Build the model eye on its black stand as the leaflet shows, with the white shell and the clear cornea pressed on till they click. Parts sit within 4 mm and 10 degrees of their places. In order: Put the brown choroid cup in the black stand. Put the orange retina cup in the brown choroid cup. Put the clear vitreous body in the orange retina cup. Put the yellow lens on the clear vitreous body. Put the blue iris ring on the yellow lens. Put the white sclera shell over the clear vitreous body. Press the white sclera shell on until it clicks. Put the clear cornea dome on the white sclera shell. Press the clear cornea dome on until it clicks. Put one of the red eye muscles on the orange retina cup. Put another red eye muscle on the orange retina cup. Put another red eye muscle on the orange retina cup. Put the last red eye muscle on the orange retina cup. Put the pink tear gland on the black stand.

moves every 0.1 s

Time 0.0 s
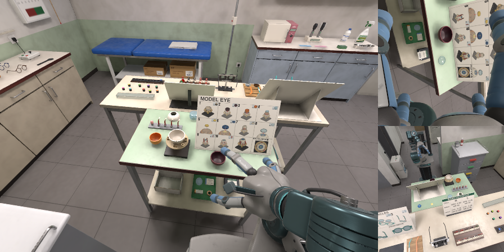C544 R538606306486573567585474546160t500407658i593500658m500593658r407500658e561600222

Rt500501500m500499500r501500500
Rt500508501
Rt500513503m500493502r518500506
Rt500514502m500492502r518500505
Rt500514501m500493502r518500505
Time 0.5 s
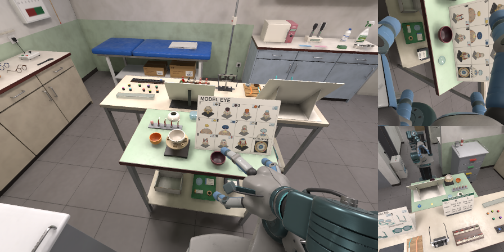C544 R538606306486573567585475546149t500419660i593500658m500588659r419500662e561600222

Rt500512500m500494501r519500503
Rt500512499m500494501r519500502
Rt500512498m500494500r519500501
Rt500510498m500494500r519500500
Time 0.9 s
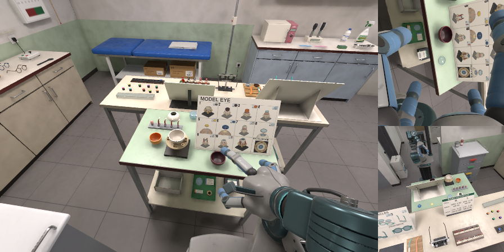C544 R538606306486573567585475546125t500436659i593500658m500580660r441500665e561600222

Rm500494500r519500499
Rt500503499m500494500r518500498
Rm500494500r518500497
Rm500494500r518500496
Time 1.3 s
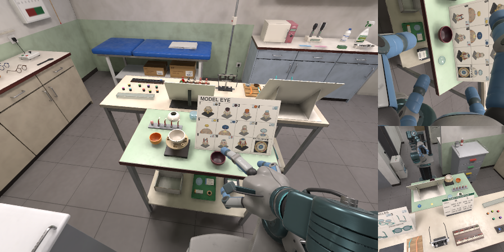C544 R538606306486573567585475546112t500442657i593500658m500573660r464500663e561600222

Rm500494500r518500495
Rm500494499r517500494 B500500503
Rm500495499r517500493 B501500510
Rm500495499r516500492 B502500521
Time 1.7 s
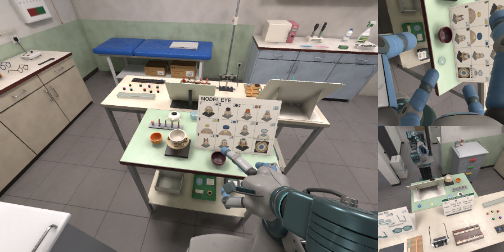C544 R538606306486573567585475546104t500443657i593500658m500566659r485500657e561600223

Rm500494499r516500491 B503500532
Rm500494499r515500491 B503500542
Rm500495499r514500490 B504500550
R499500500m500497499r514500489 B505500558
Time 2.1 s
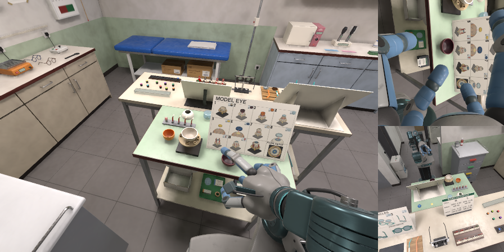C544 R538606306486573567585475546098t500443657i593500658m500559658r504500646e561600223

Rr513500488 B505500565
Rr512500488 B505500571
Rr510500489 B506500575
Rr507500490 B507501578
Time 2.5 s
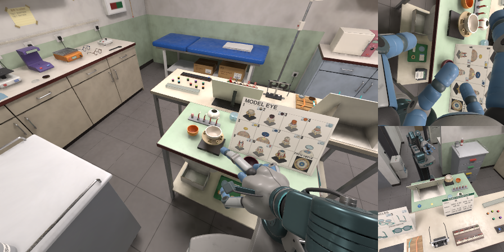C544 R538606306486573567585474546096t500443657i593500658m500558658r519500632e561600223

Rr504500492 B507501580
Rr502500494 B506501581
Rr502500494 B506501580
Rr502500494 B507501577
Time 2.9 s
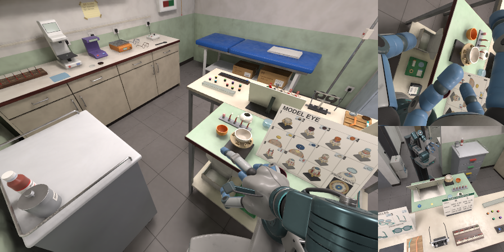C544 R538606306486573567585474546096t500443657i593500658m500558658r523500623e561600223

Rr501500494 B506500573
Rr501500494 B506500568
Rr501500494 B505500563
Rr501500494 B504500556
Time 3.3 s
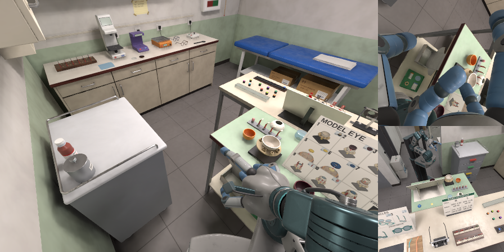C544 R538606306486573567585475546096t500443657i593500658m500558658r524500616e561600223

Rr500500494 B504500547
Rr500500494 B503500537
Rr500500494 B502500528
Rr500500494 B502500518
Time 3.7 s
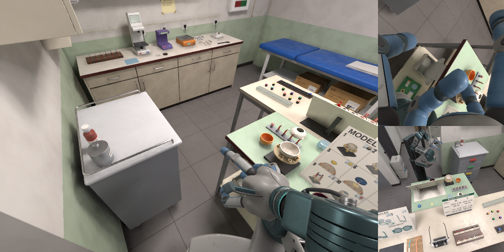C544 R538606305486573567585475546096t500443657i593500658m500558658r525500609e561600223

R501500500r500500494
Rr499500494 B502500496
Rr499500494 B505500486
B509500475
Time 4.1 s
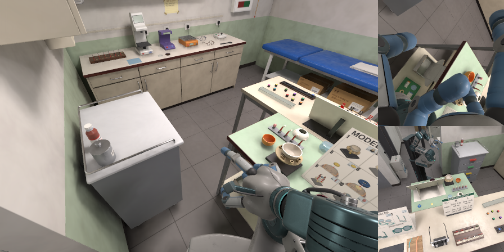C544 R538606306486573567585474546096t500442657i593500658m500558658r524500601e561600223

B513500464
B516499454
R501500500 B520499446
B523499440
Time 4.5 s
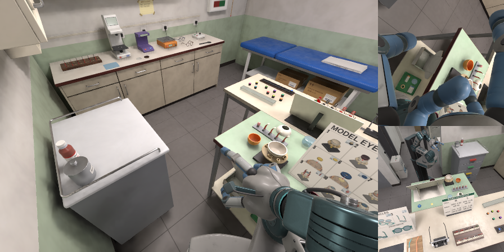C544 R538606306486573567585474546096t500442657i593500658m500558658r524500599e561600223

B525499434
B527498428
B529498424
B530498422
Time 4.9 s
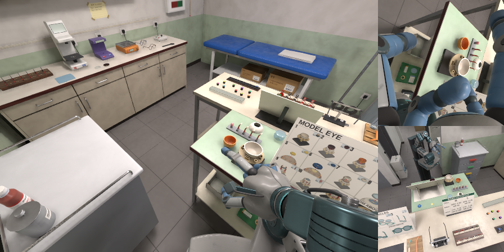C544 R538606306486573567585474546096t500442657i593500658m500558658r524500599e561600222

B530498421
B530498420
B529498422
B528498425
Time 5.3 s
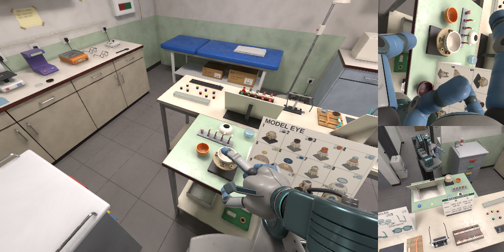C544 R538606305486573567585475546096t500442657i593500658m500558658r524500599e561600222

B527498430
B525498437
B522499444
B518499452
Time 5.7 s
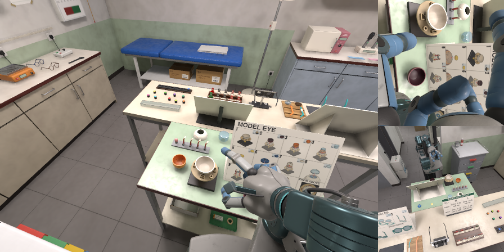C544 R538606305485573567585475546096t500442657i593500658m500558658r524500599e561600222

B515499460
B512499469
B508499480
B504499491
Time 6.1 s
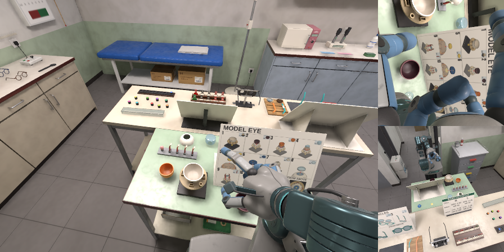C544 R538606305485573567585475546096t500442657i593500658m500558658r524500599e561600222

R499499499
hold
hold
hold
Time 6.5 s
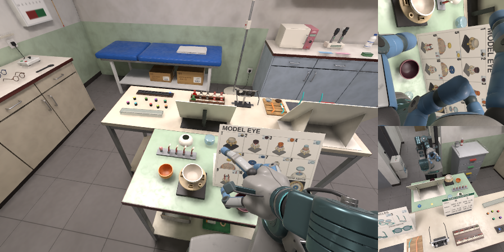C544 R538606306486573567585474546096t500442657i593500658m500558658r524500599e561600222

R504501502499496500500e514500497 B500500500
R508502503497492501500e528495493
R513505505495487501500e537487489
R515507506495484501500e545477487
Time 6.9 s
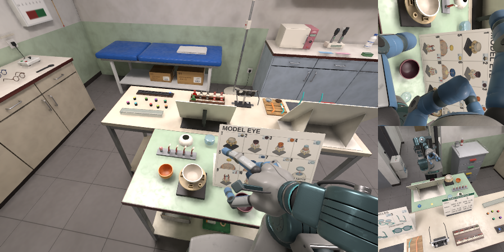C544 R541607307478576561579478557096t500442657i593500658m500558658r524500599e571597220

R517509507495483501500e551470486
R517511507495483500500
R516514506496484499500
R513516505497487499500
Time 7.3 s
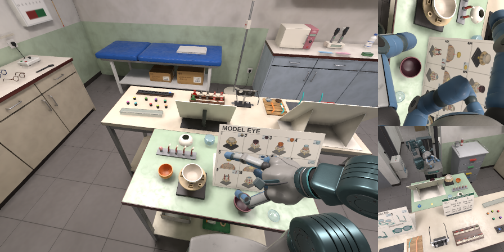C544 R546611309463580547563485576096t500442657i593500658m500558658r524500599e589577215

R513517505497488499500
R514522507496485499500
R515528508495483499500
R516534508494482499500e498472544
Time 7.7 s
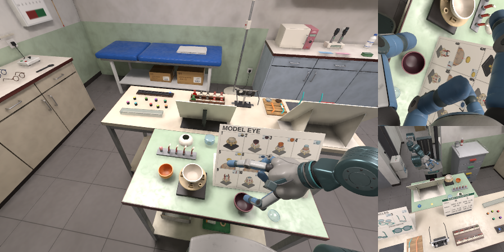C544 R552621311456584533544489589096t500442657i593500658m500558658r524500599e580558223

R516539508494482499500e511476549
R516544508494482497500e517483551
R515547508495482496500e517491552
R513548507496483496500
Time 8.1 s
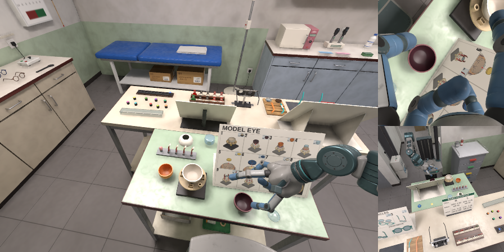C544 R558636314452587515522495597096t500442657i593500658m500558658r524500599e586550246

R511547507496485496500
R507539504497490497500
R502528502499495498500
R500514500
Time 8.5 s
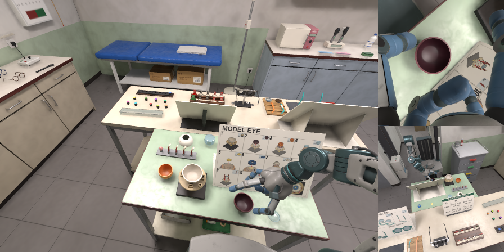C544 R562656316454589501503500600096t500442657i593500658m500558658r524500599e590551263

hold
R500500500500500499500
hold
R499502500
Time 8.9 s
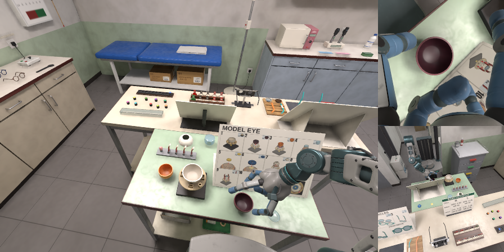C544 R562657316455589501502500600096t500442657i593500658m500558658r524500599e590552264

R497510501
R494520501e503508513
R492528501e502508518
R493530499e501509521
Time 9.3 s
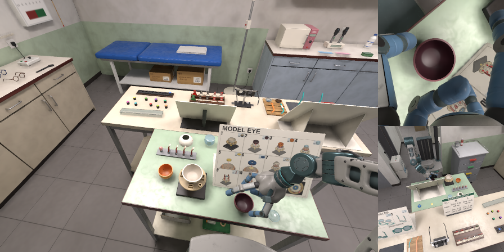C544 R559664316455589501502500600096t500442657i593500658m500558658r524500599e591554270

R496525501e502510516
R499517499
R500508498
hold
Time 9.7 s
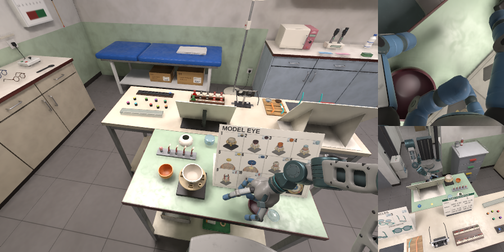C544 R559673316455589501502500600096t500442657i593500658m500558658r524500599e591557275

hold
hold
R500490500
R501480500
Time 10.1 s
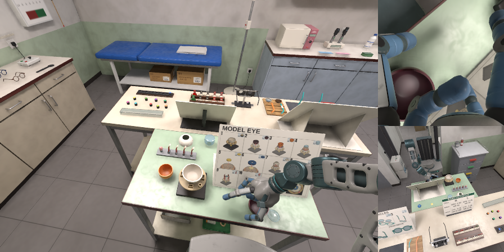C544 R558672316455589501502500600096t500442657i593500658m500558658r524500599e591557273

R506470499
R513465498
R522465496
R529469494
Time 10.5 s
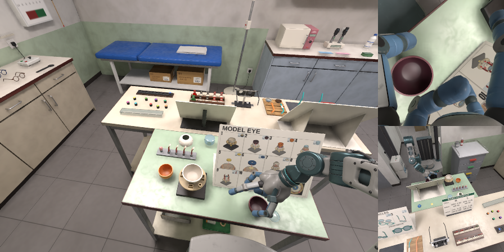C544 R564658315455589502502499600096t500442657i593500658m500558658r524500599e591553262

R534482493
R534497494
R522509496
R508514498
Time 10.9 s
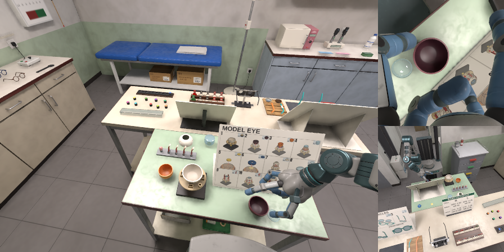C544 R576654313455589501502500600096t500442657i593500658m500558658r524500599e593553259

R501511499
hold
hold
hold
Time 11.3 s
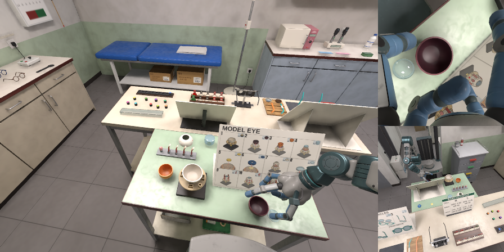C544 R576657312455589501502500600096t500442657i593500658m500558658r524500599e594553261

R496510500
R493521500
R493529501
R494530501
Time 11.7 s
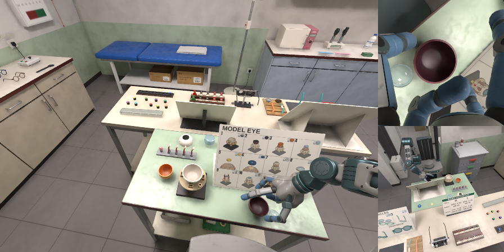C544 R574665312455589501502500600096t500442657i593500658m500558658r524500599e595555266

R496525500
R498517499e502508507
R500508499e501505502
hold
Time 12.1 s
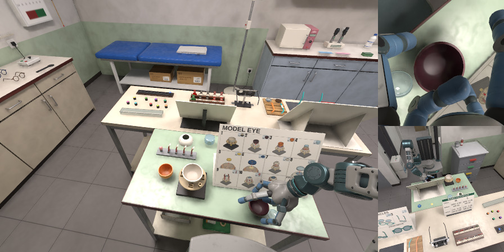C544 R573672312455589501502500600096t500442657i593500658m500558658r524500599e597558271

hold
hold
Rt500510500m500490500
hold
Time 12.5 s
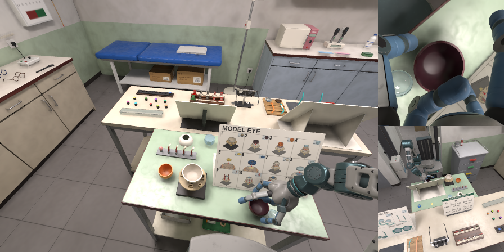C544 R573672312455589501502500600086t500448657i593500658m500553658r524500599e597558270

Rm500491500
Rm500492500
hold
Rt500501500m500493500
Rt500502500m500491499
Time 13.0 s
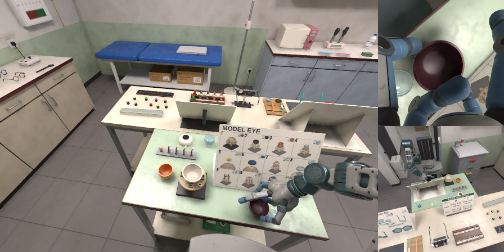C544 R573672312455589501502500600076t500452657i593500658m500546658r524500599e597558270

Rt500504500m500489498
Rt500505500
Rt500507499
Rt500509499
hold
R499498500
R497488501
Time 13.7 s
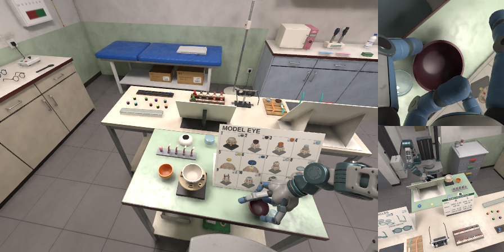C544 R573672312455589501502500600073t500453658i593500658m500545658r524500599e597557270

R493477504500499500500
R482469510500497500500
R469467516500495500500
R460468521500494501500
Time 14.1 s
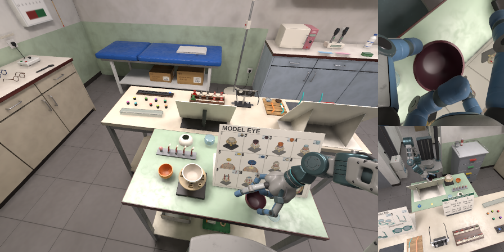C544 R566660316455589500499500600073t500453658i593500658m500545658r524500599e592554266

R458470522500494501500
R457472523500494500500
R455473523500493500500
R453476524500493501500
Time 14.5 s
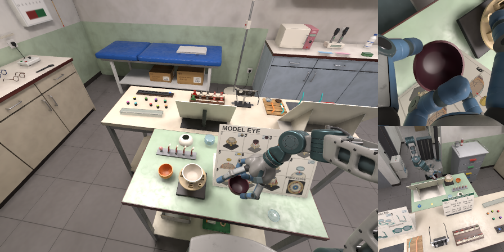C544 R548648326456590495489500599073t500453658i593500658m500545658r524500599e587553272

R453478524500493501500
R453481524500493501500
R452484525500493501500
R452487525500493501500
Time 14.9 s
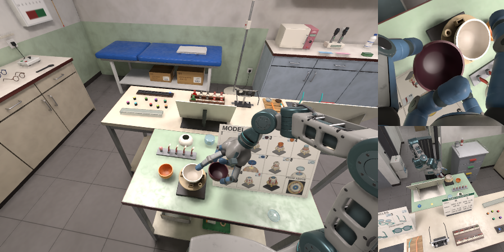C544 R528640336456589490479500598073t500453658i593500658m500545658r524500599e581554285

R455491522500494501500
R465500515501496500500e484510524
R477507507501498500500e489508514
R489507501501499501500
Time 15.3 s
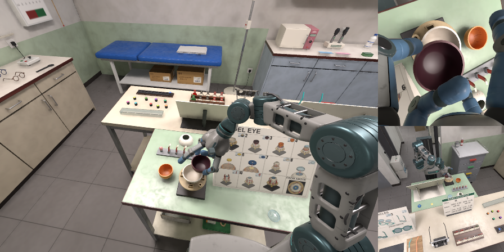C544 R513639343457590487473501596073t500453658i593500658m500545658r524500599e574557297

hold
hold
hold
hold
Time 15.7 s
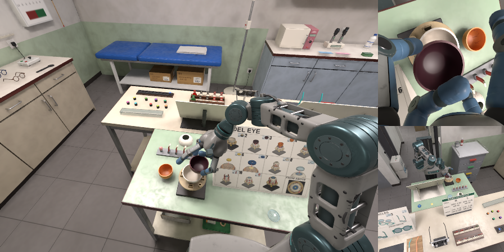C544 R512640343457589488472500596073t500453658i593500658m500545658r524500599e573557297

hold
R494505498
R488510496
R484517495
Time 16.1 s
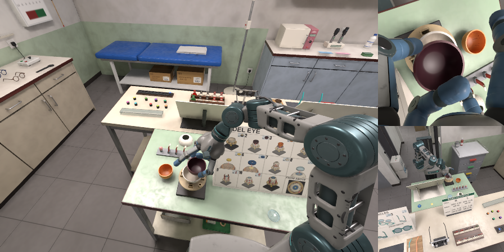C544 R509642342456589488472500596073t500453658i593500658m500545658r524500599e572557297

R486521495
R491520497
R496515499500500500500
R500511500
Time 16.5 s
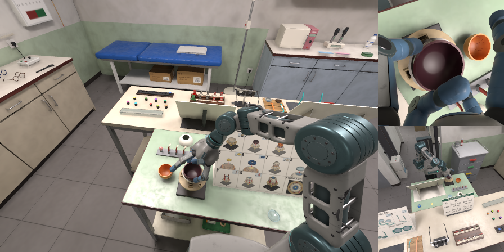C544 R505650341457589487472500596073t500453658i593500658m500545658r524500599e569559299

R501509500
hold
hold
R500501500t500500499m500497499
R500501500m500495498
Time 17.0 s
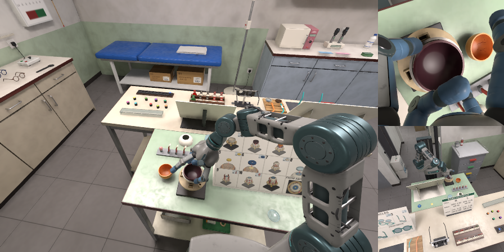C544 R505652341456589487472500596074t500452658i593500658m500546658r524500599e569559300

Rt500490499m500505499
Rt500486500m500508500
Rt500485500m500511501
Rt500498500
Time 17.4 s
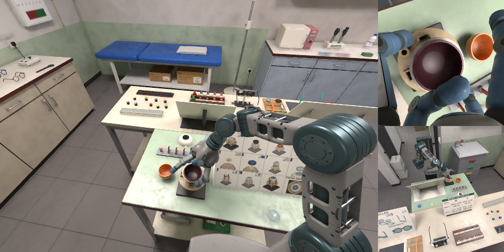C544 R505652341457589487472500596098t500437657i593500658m500554658r524500599e569559300

Rt500506500m500502500
Rt500508500
Rt500505500
Rt500503500m500499500
hold
